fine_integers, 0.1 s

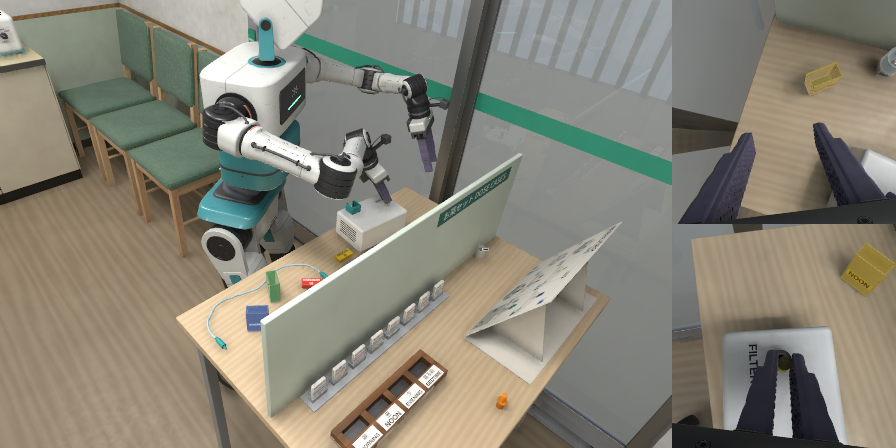R 430 84 126, 36 32 -88, 66 -75 -1, 13. L 547 199 215, 36 -3 -93, -8 -100 0, 60. Base. Camera 568 -1156 972, -18 77 -62, 96 27 5
42959,8397,12591,-26998,-10080,-6842,1278,54684,19891,21548,30709,-1260,5672,6000,0,0,0

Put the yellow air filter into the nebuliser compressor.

43008,8315,12197,-27048,-10235,-6728,1001,54740,19897,21503,30708,-1260,5660,6000,-9,5,1
